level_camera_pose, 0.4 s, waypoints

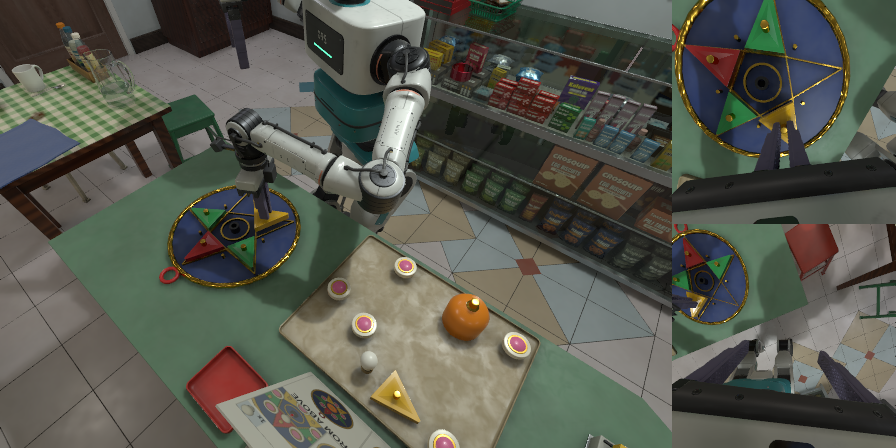R -261 410 947, 0 100 0, -34 0 94, 128. L -182 664 592, 0 100 0, 17 0 99, 12. Base. Camera 731, 0 77 64, 100 -1 0
R435603487500600500466500594128 L454666398500600500517500599012 B500500500

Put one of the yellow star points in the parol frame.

L454671398500600500517500599000
